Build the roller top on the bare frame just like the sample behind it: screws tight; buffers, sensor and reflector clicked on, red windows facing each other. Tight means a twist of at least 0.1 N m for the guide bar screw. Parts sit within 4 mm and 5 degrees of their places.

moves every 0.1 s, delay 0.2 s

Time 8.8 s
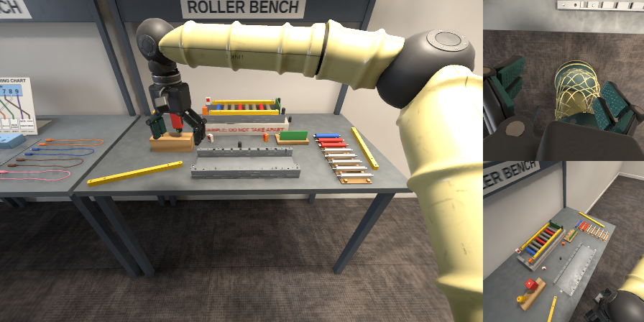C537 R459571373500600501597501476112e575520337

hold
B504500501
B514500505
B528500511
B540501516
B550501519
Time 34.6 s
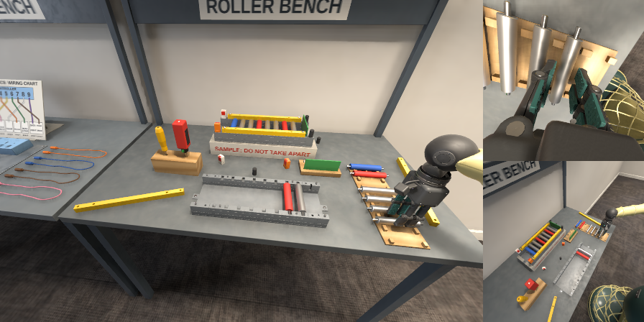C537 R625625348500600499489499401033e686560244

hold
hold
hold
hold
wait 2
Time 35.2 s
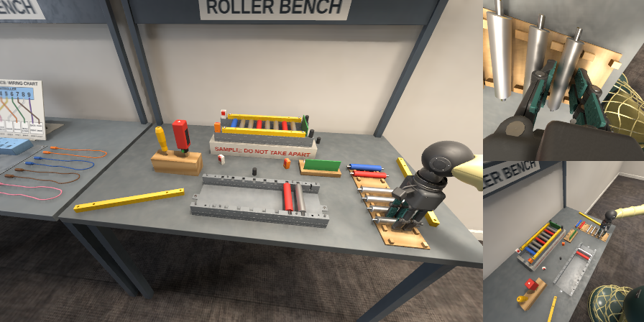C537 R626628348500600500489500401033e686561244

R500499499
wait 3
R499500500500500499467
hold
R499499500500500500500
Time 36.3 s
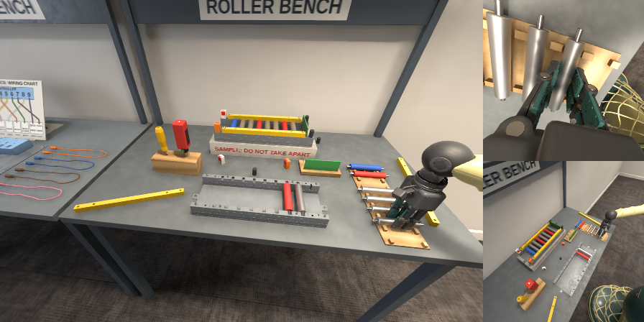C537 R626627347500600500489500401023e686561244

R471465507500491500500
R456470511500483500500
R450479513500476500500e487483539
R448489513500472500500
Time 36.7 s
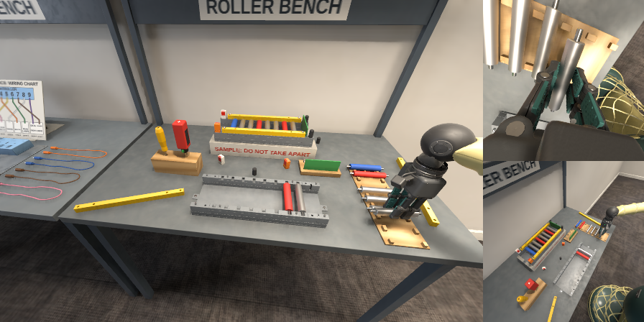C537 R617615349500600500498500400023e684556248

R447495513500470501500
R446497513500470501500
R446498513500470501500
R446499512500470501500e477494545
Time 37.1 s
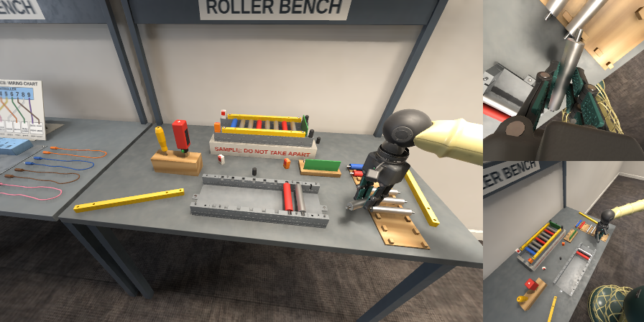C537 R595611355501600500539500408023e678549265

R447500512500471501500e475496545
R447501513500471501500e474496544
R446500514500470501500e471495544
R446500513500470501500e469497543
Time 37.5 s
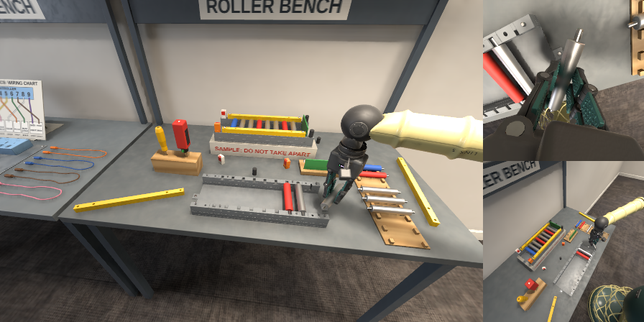C537 R572610360501600499575499434023e668545284

R447501513501470501500e467500542
R448503513501474501500
R448504513500479501500
R456508510500486500500
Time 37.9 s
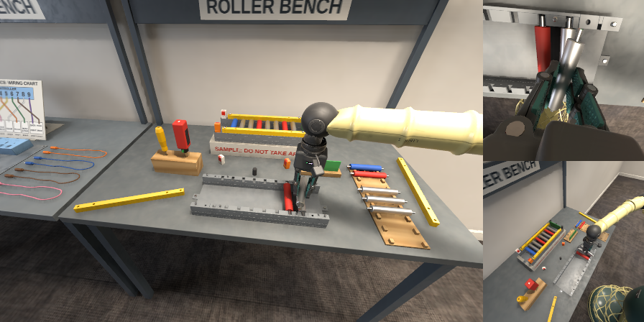C537 R549611365501600500596499473023e654543304

R472512507501494500500
R487511503
hold
hold
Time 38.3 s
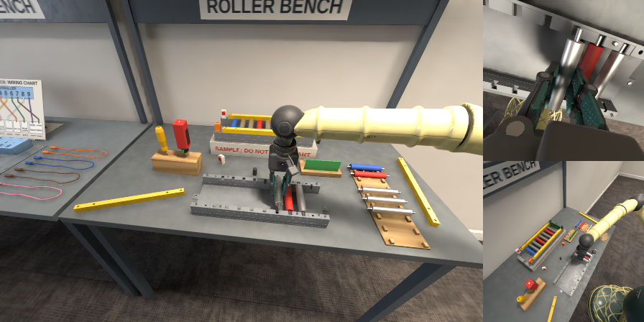C537 R533615369501600500599499490023e641544317

R500499500500500500500
hold
R500502500
R500506500
R500508500
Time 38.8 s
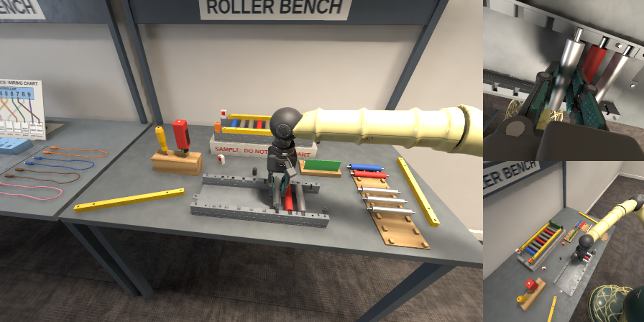C537 R533616369500600500599500489023e640544318

R500509500
R500509499
R500509499
R500506500
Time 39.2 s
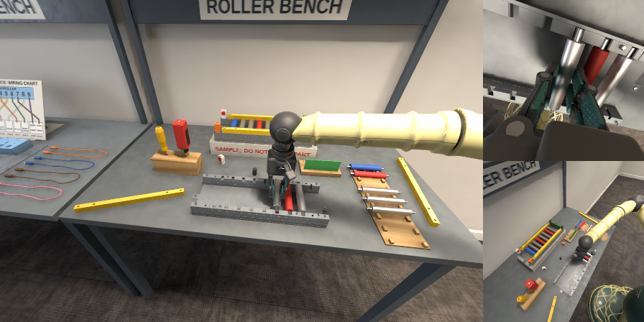C537 R533619369500600500599500489023e640546318

hold
hold
R499501500499500500515
R499501500499500500505
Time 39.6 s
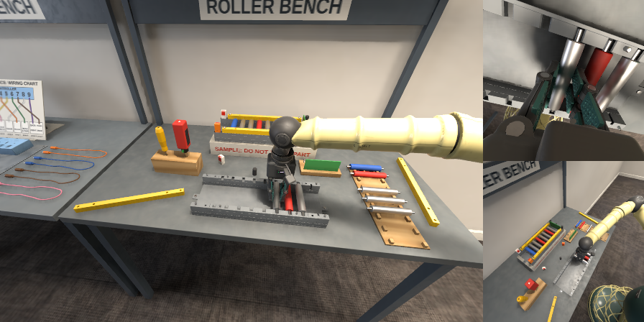C537 R533622369500600501599500489023e640547319

hold
R500500500
R500497499
R501487500
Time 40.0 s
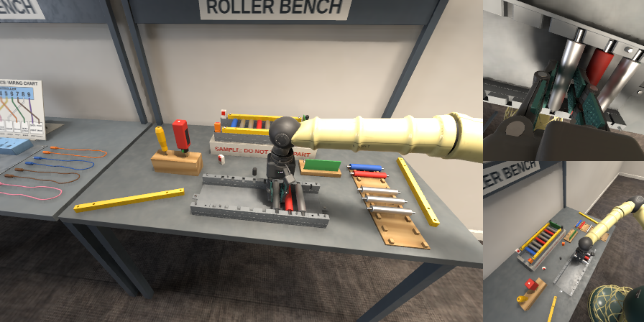C537 R533622369500600500599500489028e640547319

R505476500e505493493
R523473498500505500500
R543478495500512500500
R553485493500521500500
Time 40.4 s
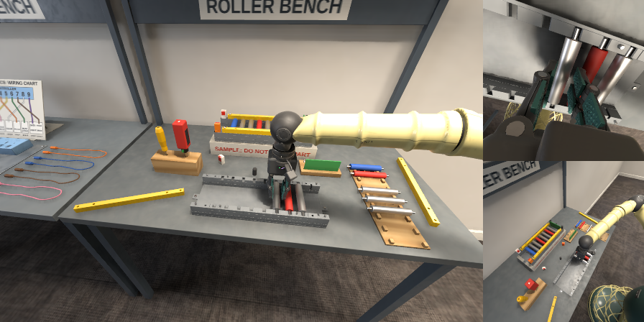C537 R534617369500600500599500489028e641545317

R552492493499527500500
R550497495499529500500
R551498495500530499500e529503463
R552499494500530499500e528506463
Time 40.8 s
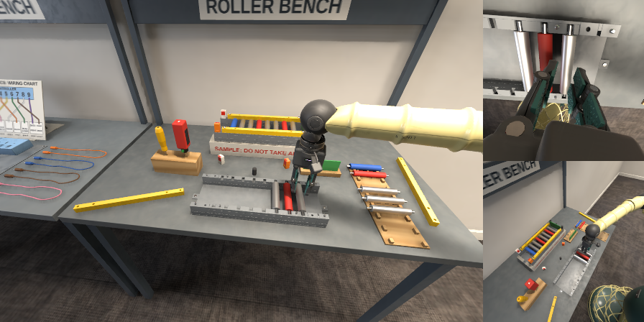C537 R554610367500600500593500462028e655542303

R551500494499529499500
R550500494499529499500
R550500494500530499500
R551500494500530499500
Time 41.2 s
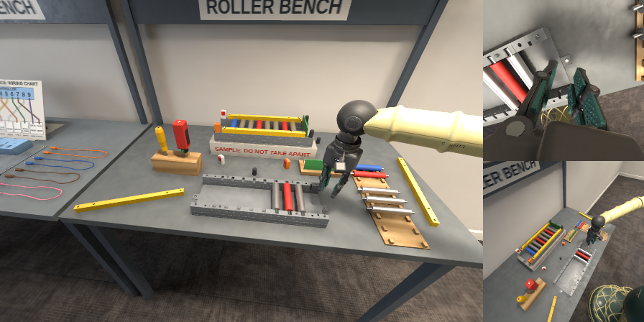C537 R576610365499600500567500426028e667545286

R551500494500529499500
R551501494500529499500e516510466
R551502494500529499500e515513467
R551504494499524499500
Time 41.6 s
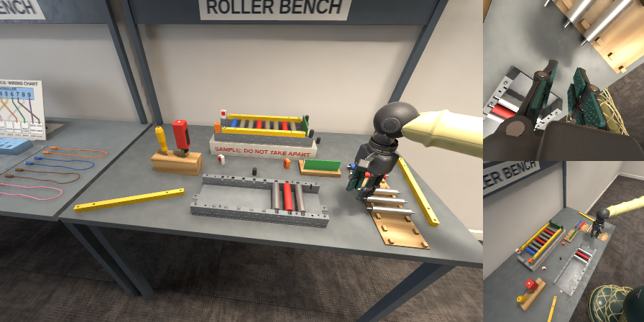C537 R598610362499600500529500404028e676547270

R548506495499518499500
R534510496500510499500
R518513498
R506510499500500499500
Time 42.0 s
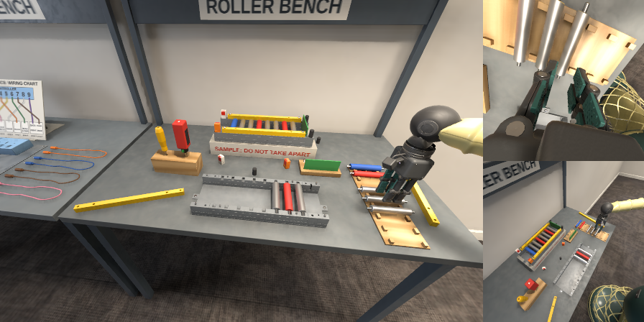C537 R621612360499600499493499400028e681552257

hold
hold
hold
R501508500500500500505
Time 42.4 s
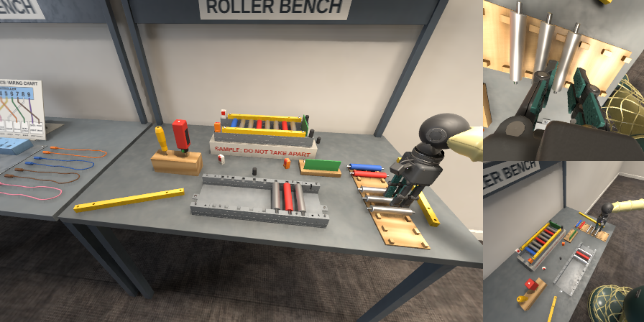C537 R626616359500600499490499401028e683554254

R502517500
R502521500501501500500
R501521499
R501518499
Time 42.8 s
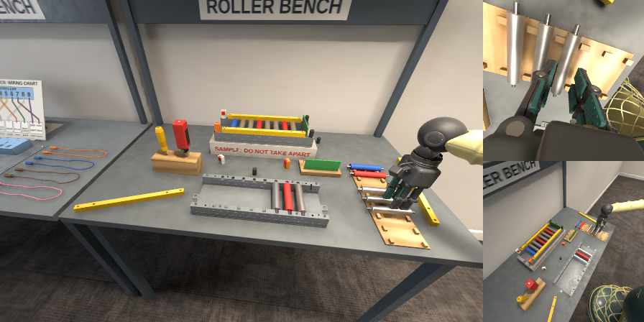C537 R626619359500600499490499401033e683555254

R500514500
R499507500
hold
hold
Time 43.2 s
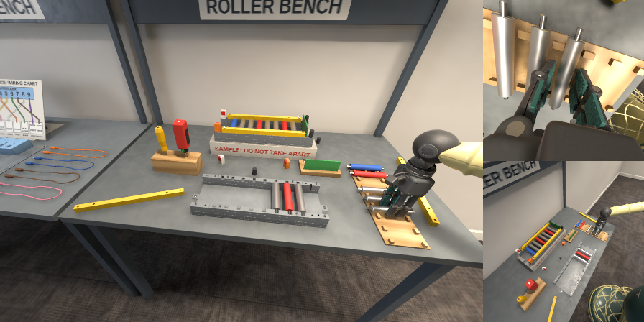C537 R627627359500600500489500401033e683557254

R499500500500500500467
hold
hold
hold
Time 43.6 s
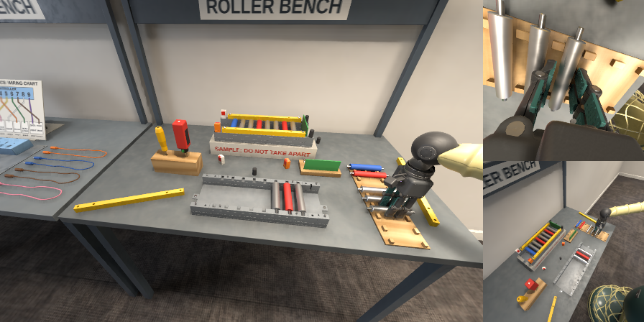C537 R627628359500600500489500401027e683557254

R500497500
R499486500
R494473501500499500500e499493500
R478466503500494500500e495489511
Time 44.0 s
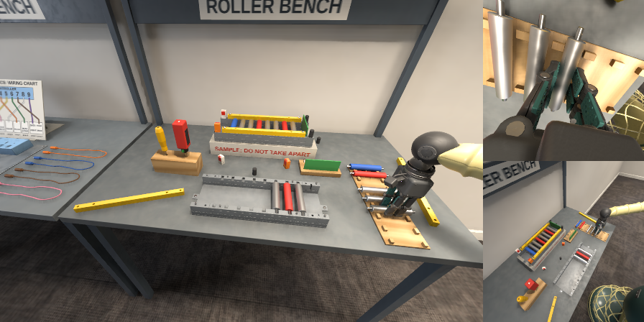C537 R627627359500600500489500401023e683557254

R461466505500488499500e491483521
R447474506499480499500e487482532
R441484506499473500500
R440492507500471501500
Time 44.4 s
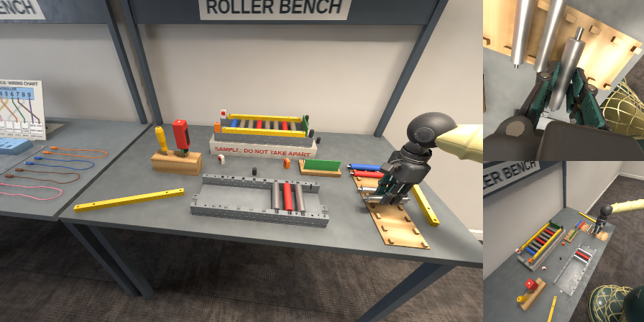C537 R615614360500600500502500400023e681553258

R440497507500470501500
R439499507500470501500
R438500507500470501500e475493544
R439499507500469501500e473495544
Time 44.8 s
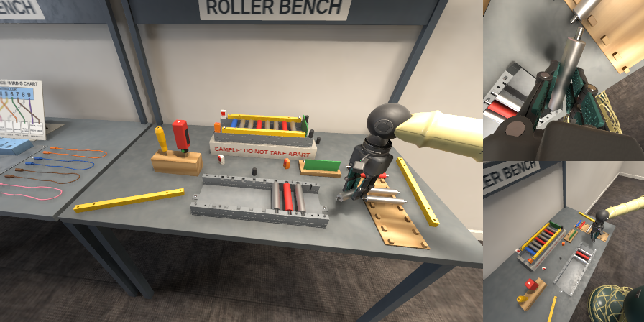C537 R589611363501600500544500410023e673546275

R439499507500469501500e471496544
R439500507500470501500e469498544
R439501507500470501500
R439501507500470501500
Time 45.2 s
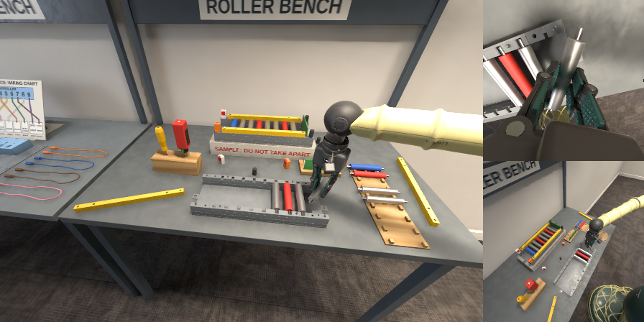C537 R563610366501600500579499439023e662543294

R440501507500471501500
R442503507500476501500
R446506506501483501500
R461510505501491501500
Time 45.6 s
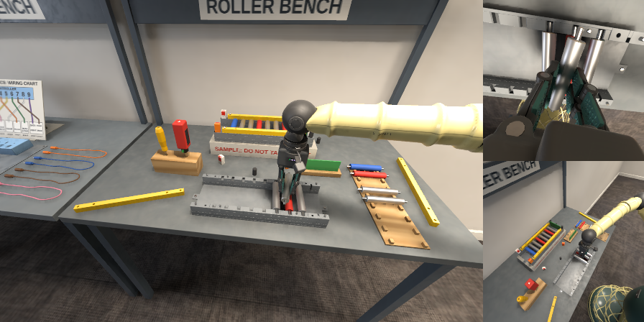C537 R537611369501600499598499478023e645542312

R479512502
R493509501
hold
R499500500500500500500
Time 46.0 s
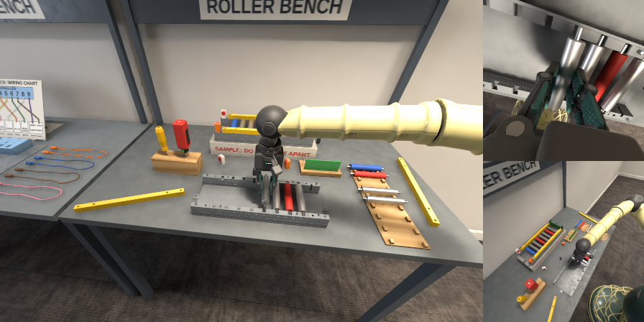C537 R523616370500600500599500489023e633542323

hold
R500500500
R501503500
R500507499
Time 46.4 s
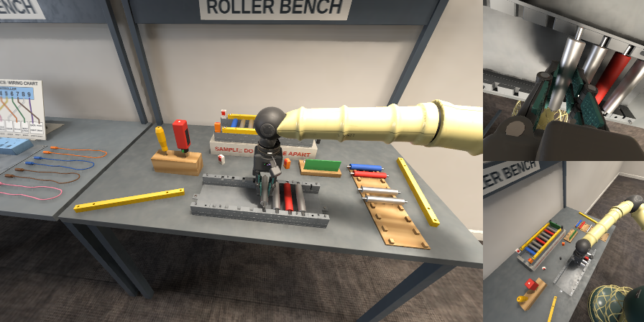C537 R522616370500600500599500489023e632543324

R499510499e501508502
R499510499
R500509499
R500508499
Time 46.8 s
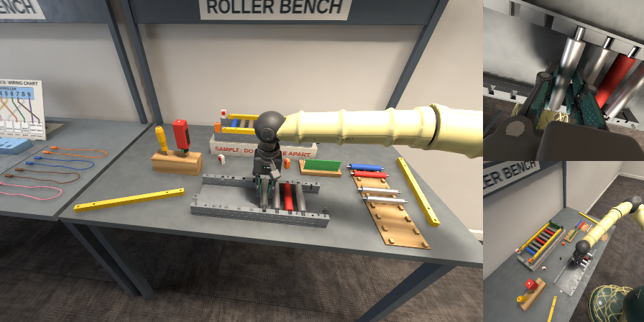C537 R522619370500600500599500489023e632545324

hold
R500501500
hold
hold
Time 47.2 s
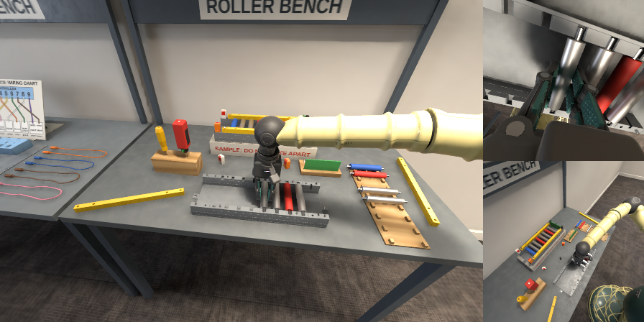C537 R523622370500600500599500489023e632546325

hold
R499500500500500500514
R499500500500500500505
hold
R500500500
R500498500
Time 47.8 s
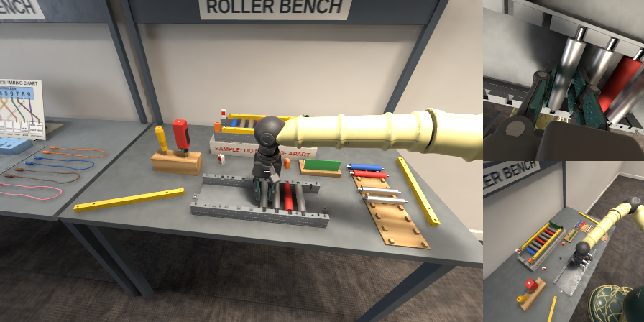C537 R522622370500600500599500489028e632546325

R500488500
R503478501
R519474506500503500500
R537476511500507500500
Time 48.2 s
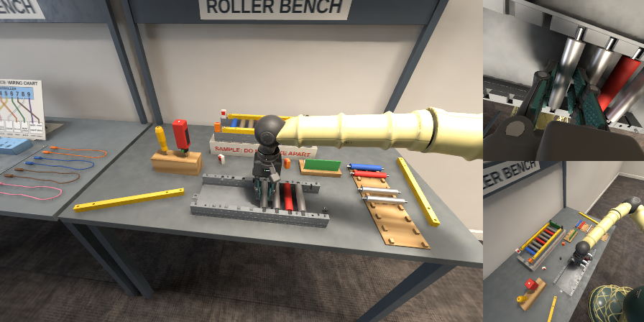C537 R522620370500600500599500489028e632545324

R550483516500515500500
R555490517499522499500e530501474
R556496517499526499500
R556499518500528499500
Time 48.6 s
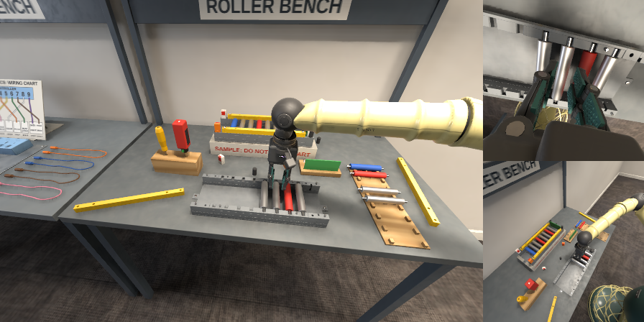C537 R536610374500600501597500478028e641541316

R557499517500528499500
R556499517500528499500
R556500517501528499500
R556500518501528499500
